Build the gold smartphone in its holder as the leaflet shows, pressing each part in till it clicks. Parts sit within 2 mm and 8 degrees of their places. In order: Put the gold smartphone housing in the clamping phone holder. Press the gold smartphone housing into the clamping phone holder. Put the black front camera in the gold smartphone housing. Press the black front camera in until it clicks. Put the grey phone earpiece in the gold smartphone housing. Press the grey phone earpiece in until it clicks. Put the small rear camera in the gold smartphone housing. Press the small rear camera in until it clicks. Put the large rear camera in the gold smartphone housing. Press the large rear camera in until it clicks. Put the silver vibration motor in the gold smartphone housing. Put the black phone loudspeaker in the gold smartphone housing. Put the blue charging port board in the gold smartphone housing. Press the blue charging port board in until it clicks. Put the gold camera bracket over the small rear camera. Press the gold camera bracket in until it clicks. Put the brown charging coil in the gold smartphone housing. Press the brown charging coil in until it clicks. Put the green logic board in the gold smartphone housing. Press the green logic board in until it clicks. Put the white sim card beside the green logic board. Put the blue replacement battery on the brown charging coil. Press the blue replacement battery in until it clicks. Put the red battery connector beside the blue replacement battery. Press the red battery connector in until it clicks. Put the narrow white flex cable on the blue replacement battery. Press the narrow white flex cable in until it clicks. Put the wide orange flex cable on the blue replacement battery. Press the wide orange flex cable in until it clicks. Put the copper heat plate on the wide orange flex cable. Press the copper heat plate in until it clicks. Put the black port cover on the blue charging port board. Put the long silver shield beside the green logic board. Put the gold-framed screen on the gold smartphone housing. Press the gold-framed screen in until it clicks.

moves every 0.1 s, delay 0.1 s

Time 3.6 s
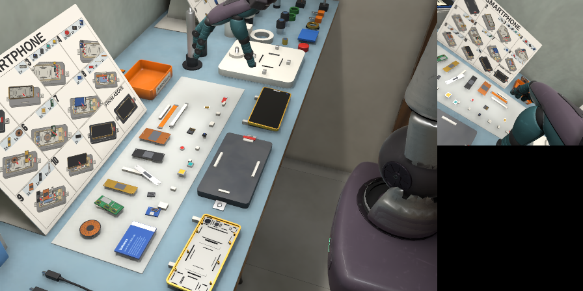C541 R505613448500600500406500533096t515488623i521606624m504606625r487607622l472604602e577526375

R501500500
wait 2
Re499495502
Re498492503
Re497489504
Re496488505
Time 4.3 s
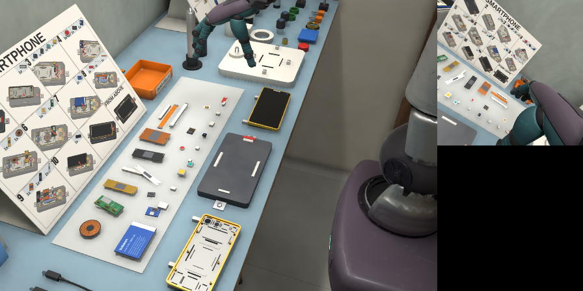C541 R505613448500600500406500533096t515488623i521606624m504606625r487607622l472604602e576524376

Re495486506
Re495484507
R500501500e494482508
R501501500e494481510
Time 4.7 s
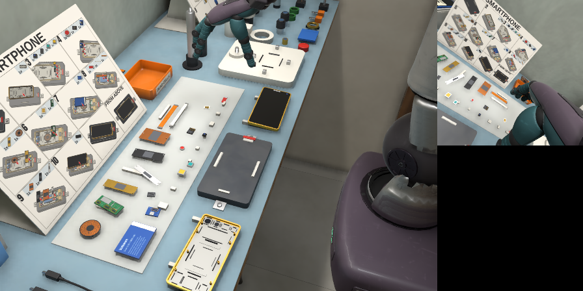C541 R504613448500600500406500534096t515488623i521606624m504606625r487607622l472604602e574518378

Re493479511
Re492478512
Re491478513
Re492478514
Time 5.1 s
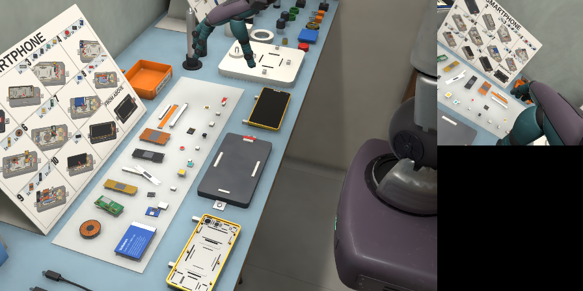C541 R504613448500600500406500533096t515488623i521606624m504606625r487607622l472604602e571510383

Re492478515
Re492478516
Re491479517
Re492480518
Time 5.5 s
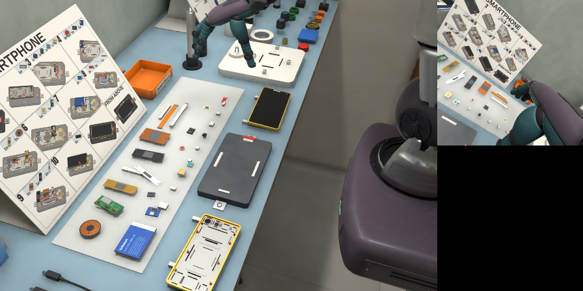C541 R504613448500600500406500533096t515488623i521606624m504606625r487607622l472604602e568502388

Re492481518
Re493481519
Re494482520
Re495483521
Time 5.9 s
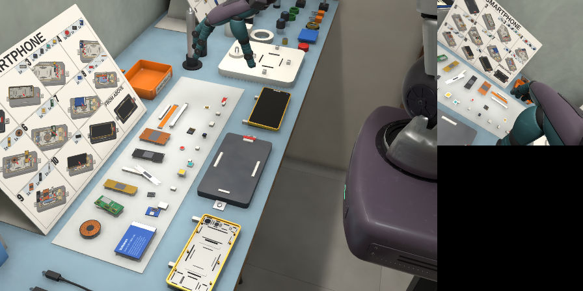C541 R504613448500600500406500533096t515488623i521606624m504606625r487607622l472604602e566495395

Re495484521
Re496484522
Re497486521
Re498488519
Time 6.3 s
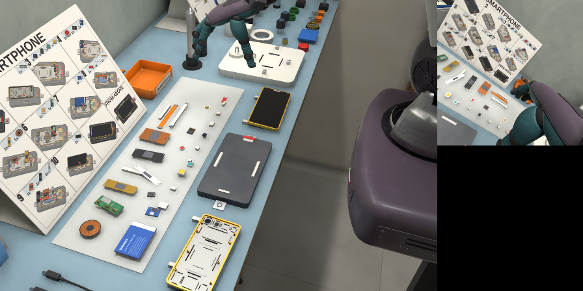C541 R504613448500600500406500533096t515488623i521606624m504606625r487607622l472604602e564489403

R501499500e499491515
Re499493512
Re499494509
hold
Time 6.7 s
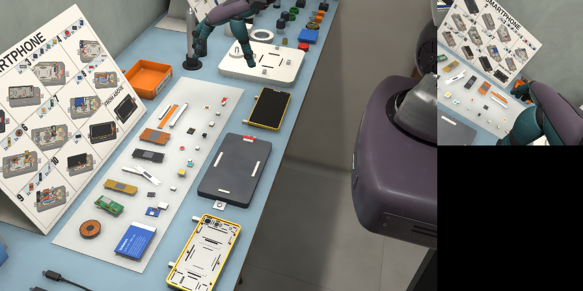C541 R504613448500600500406500533096t515488623i521606624m504606625r487607622l472604602e563487408

R501498499e500497504
hold
hold
hold
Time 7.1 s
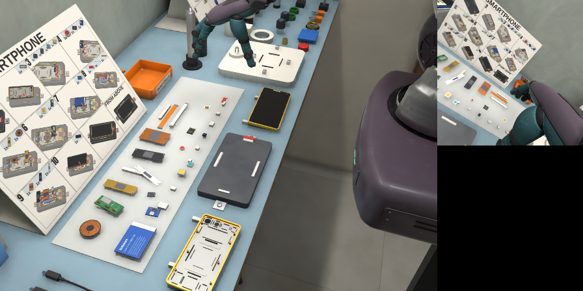C541 R504613448500600500406500533096t515488623i521606624m504606625r487607622l472604602e563486409

hold
R501500499
R500502496499500499500
R500507491498501498500
R499512485496501496500
R499517478495502493500
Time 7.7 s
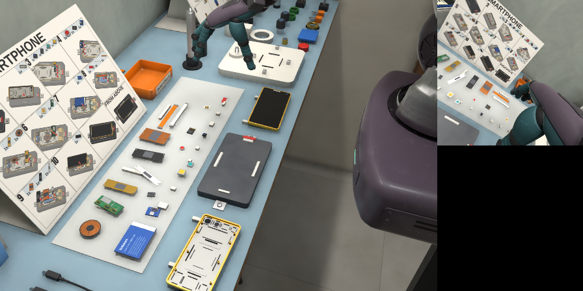C541 R504616444504600496406505534096t515488623i521606624m504606625r487607622l472604602e562486410

R499521473494502491500
R500525468495503489500
R502528464495504488500
R503530460497504487500e468509497
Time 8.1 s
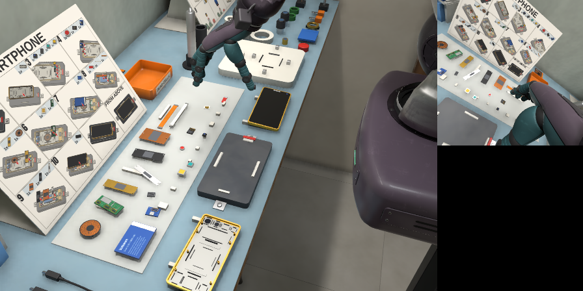C541 R505625432517598489410520537096t515488623i521606624m504606625r487607622l472604602e554489410

R505531459498505486500e465511495
R506531459501505486500e462513492
R506530460504505488500e460514487
R505528462506504490500e458515482
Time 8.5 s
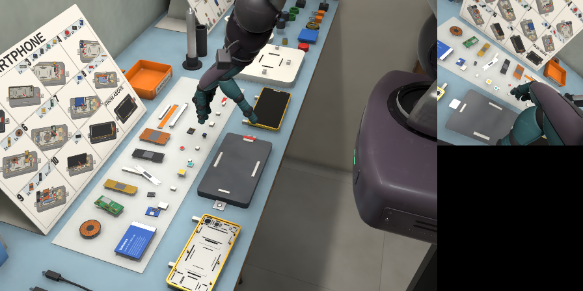C541 R507636419532594489416534542096t515488623i521606624m504606625r487607622l472604602e541493408

R504525464508504493500e457516476
R503523465510503496500e457517471
R500521466511501500500e459518467
R497518466511500504500e461519462
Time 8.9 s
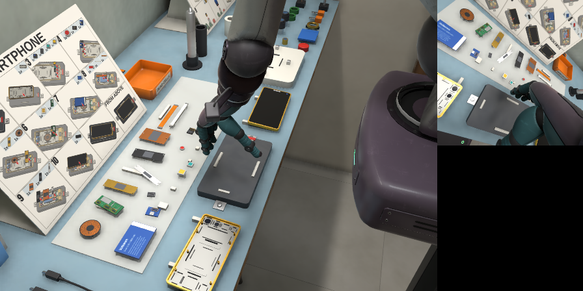C541 R508644407537593498420533549096t515488623i521606624m504606625r487607622l472604602e525500398

R495515465509499507500e464519458
R493513465507498510500e468519456
R493511463505496512500e473519455
R492509463502496513500e478519455
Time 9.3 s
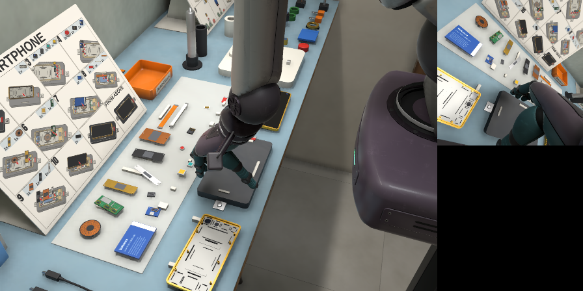C541 R504650392525596509415517549096t515488623i521606624m504606625r487607622l472604602e513507383

R493507462499495513500e483517455
R494505463497495513500e487516458
R497504464496495512500e490515461
R499503467495495510500e493513466
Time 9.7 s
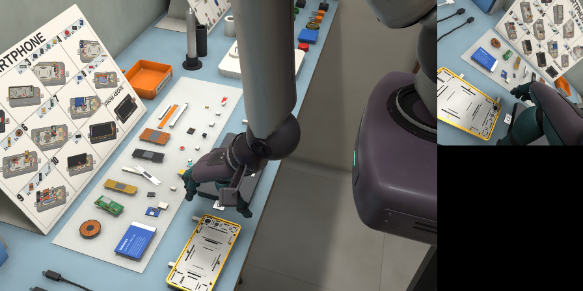C541 R502652380510599508410506544096t515488623i521606624m504606625r487607622l472604602e508513367

R500502471494495508500e495511470
R500501476494496507500e497509476
R501500482495497505500e499507482
R502500489e500504489
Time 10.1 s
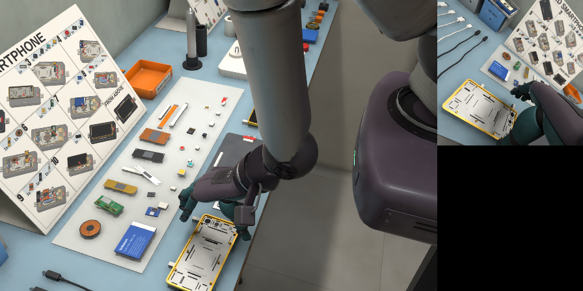C541 R501653370501600501408501539096t515488623i521606624m504606625r487607622l472604602e507516357

R502500495e500502495
R501499498499500501500e500501498
R501499500
hold
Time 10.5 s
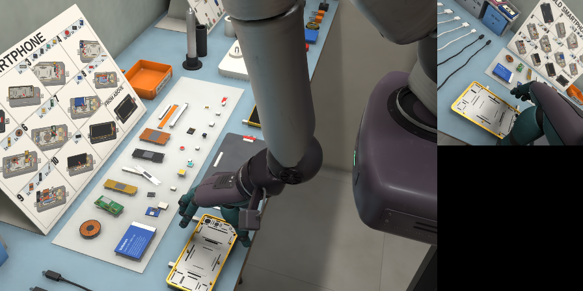C541 R501653369500600500408500538096t515488623i521606624m504606625r487607622l472604602e507517356

hold
hold
hold
R502499501
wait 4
Rr500497501
Ri501500500m501500500r500476499l501488505
Ri502500500m502500500r501442481l504457504
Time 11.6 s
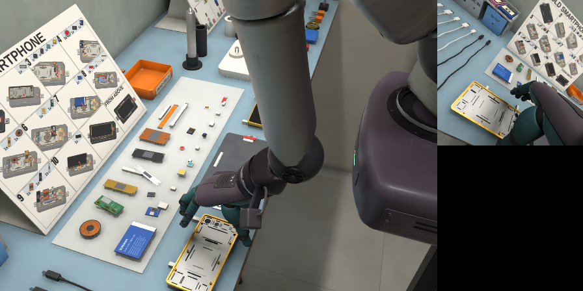C541 R501653369500600500408500538096t515488623i521606624m504606625r488604622l472604603e507517356

Ri502500500r502441455l507438480
Rr503464450l505452456
Rr501490469l502480458
Rr501499490l501498479
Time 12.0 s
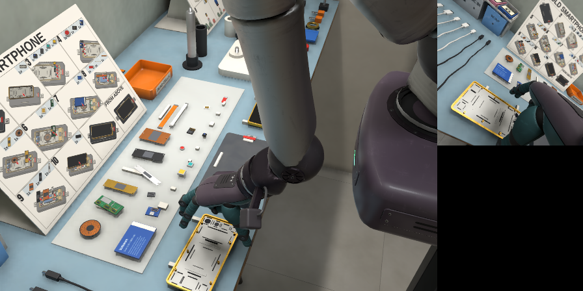C541 R501653369500600500408500538096t515488623i523606624m506606625r490539572l478538568e507517356

Rr500500498
R499503499t500505501i500495501m500495500r500501496l501501496
R491512492501500501500r500501496l500501497
R486520487501499501500t500504501m500495500
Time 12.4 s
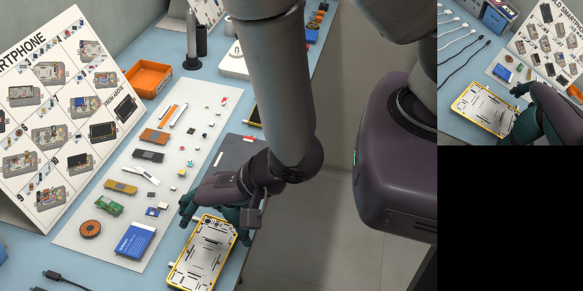C541 R500654368500600500408500538095t515492624i523601625m506602625r490540567l479539560e506518355

R489521489
R495518496
R500513501500500501500
R501509501
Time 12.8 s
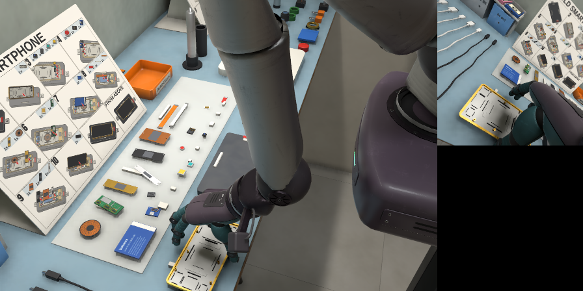C541 R497661365499600501407499538092t515493624i523600625m506600625r490540566l479539560e503526352

hold
hold
hold
Rt500502500i501497500m500498500
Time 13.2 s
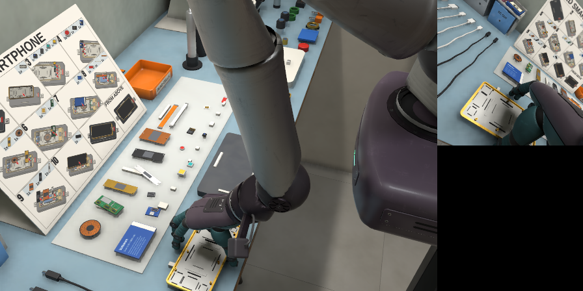C541 R497663365499600501407498538089t515494624i524598625m506599625r490540566l479539560e502527352

Rt500505500i501495500m500495500
Ri500495500
Rt500504500i500495500m500495500
Rt500505500i500495500m501495500
Rt500505500i500495500m501495500
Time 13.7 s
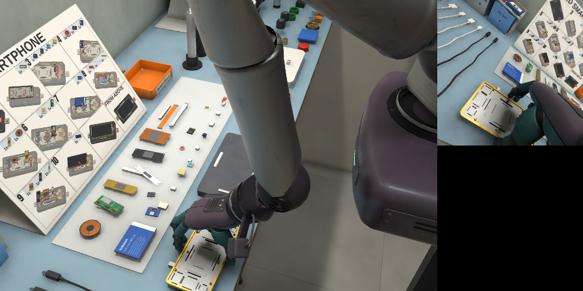C541 R497663365499600501407498538077t515500624i524592625m506592625r490540566l479539560e502527352

Rt500504500i500495500m500495500
Rt500501500i500499500m500499500
Rt500508501i500497501m500498500r500500499l500500499
Rt500514501i499495501m500495500r500500497l500500497
Rt501516501i499493501m500493500l501500497
R501498501i499492500r500500497
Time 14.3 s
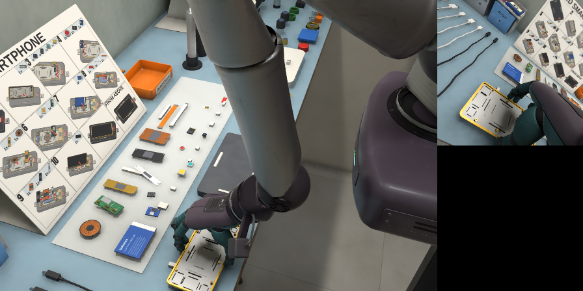C541 R497662365499600501407498538073t515502625i524591626m506591625r490540564l479539557e502527352

R501496501t501513500i500493500r500500497l501501498
R501492501t500506500i500497500m500498500r500500497l500500498
R501489501r500500497l500500498
R501490501t500506500i500496500m500496500r500501498l500501498
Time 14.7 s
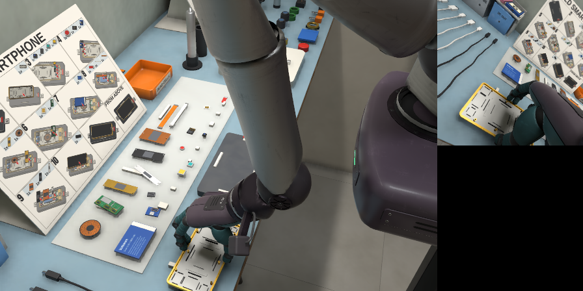C541 R497660365498600501407498538063t515509625i523587626m506588625r490540561l479539555e503524352

Rt500507499i500494499m500494499
R501500500t500502500i500497500m500495500r500500506l500499505
Rt500503500i500495500m500495500
Rt499503500i500495500m500495500l500499505
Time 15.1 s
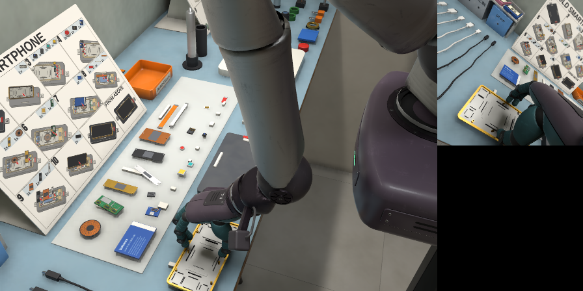C541 R497659365499600501407498538053t515514625i523582626m506582625r491540563l479539557e504523352

R501500501m500495500
Rt500504500i500495500m500495500
Rt500504500i500495500m500495500
Rt500504500i500495500m500495500
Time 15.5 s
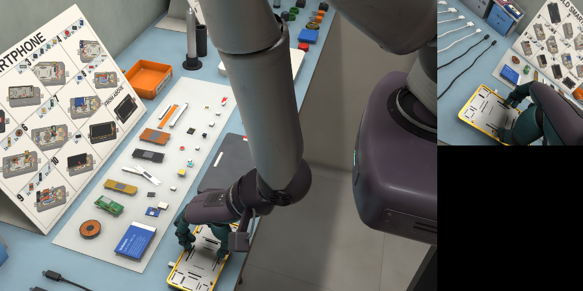C541 R497659365499600501407498538042t515518625i523575625m506575625r490540566l479539560e504524352

Rt500504500i500495500m500495500
R501498500t500491500i500510500m500510500
R502495500t500478500i500523500m500523500
R502494500t500473500i500525500m500527500
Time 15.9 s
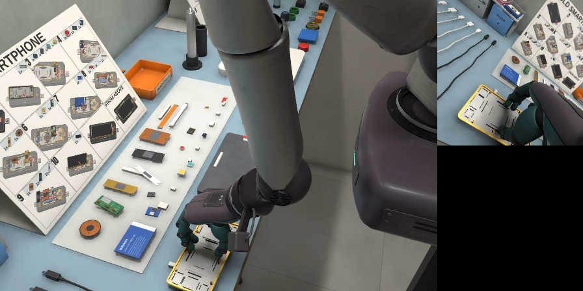C541 R497659365499600501407498538046t515516625i523577626m506578625r490540566l479539560e504523352

R502495501i500516500
Rt500492499i500508499
R501500501
R501503501
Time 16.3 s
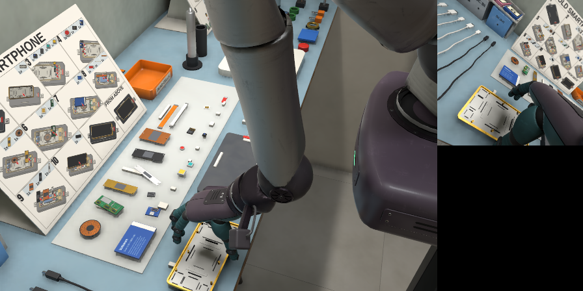C541 R497658365499600501407498538091t515494625i524599625m506600625r490540566l479539560e505522352

R501508500
R501512500
R501512500
R501508501
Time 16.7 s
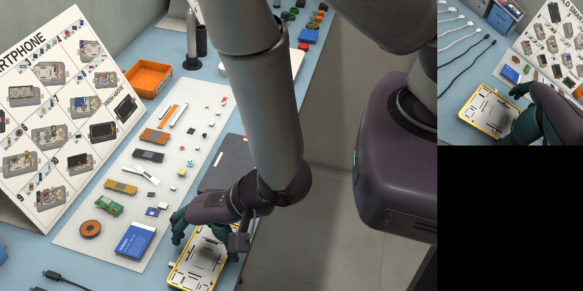C541 R497661365499600501407498538092t515493624i524600625m506600625r490540566l479539560e502526352

R501504501
hold
hold
hold
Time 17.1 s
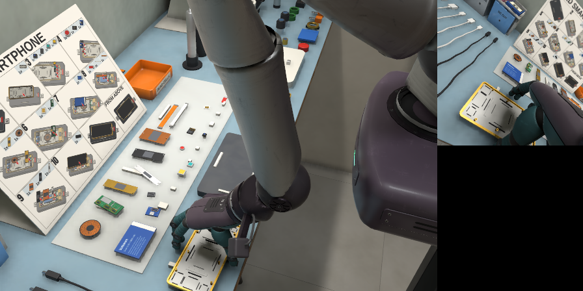C541 R497663365499600501407498538092t515493624i524600625m506600625r490540566l479539560e502528352

Rt500505500i500494500m500495500
hold
Rt500505500i500494500m500495500
Rt500504500i500494500m500495500
Rt500505500i500494500m500495500
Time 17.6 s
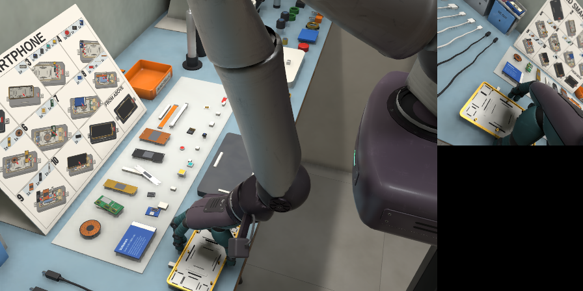C541 R497663365499600501407498538080t515499624i523593625m506595625r490540566l479539560e502528352

Ri500498500m500495500
Rt500499500m500495500
Rt500505501i500496501m500498500
Rt500513501i500492501m500496500r500500498l500500498
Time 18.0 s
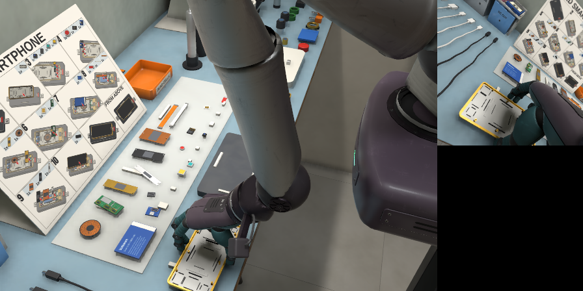C541 R497663365499600501407498538075t515500624i524590625m506590625r490540566l479539560e502527352

Rt501521500i500490500m500493499r500500497l501500497
hold
Ri499490500r500500497l501501497
Rt500515500i499492500m500495500r500500497
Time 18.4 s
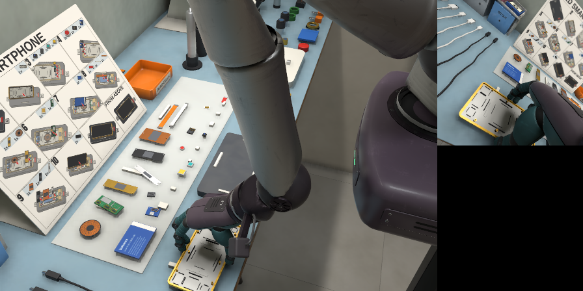C541 R497662365499600501407498538072t515502625i524589625m506589625r491540563l479539556e502527352

Rt500508500i499496500m500498500l500500498
R501499501t500507500m500499500r499501498l500501498
hold
Rt501508501r500501500l500500501
hold
R501500500t501505500i500497500r500500501l500500501
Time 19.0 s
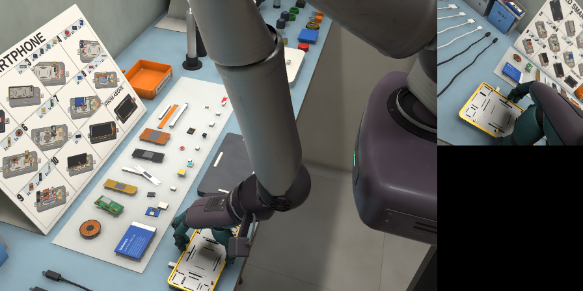C541 R497662365498600501407498538074t515501624i523590625m507590625r490541560l478540555e502527352

Rt500502500i500499500m500499500r499500500l500500499
Rt500499500i500501500m500501500l500501499
Rt500497500i500503500m500504500r500500499
Rt500495500i500505500m500506500
Rt500494500i500509500m500507500r500500502l501499502
Rt500497500i500506500l501498503
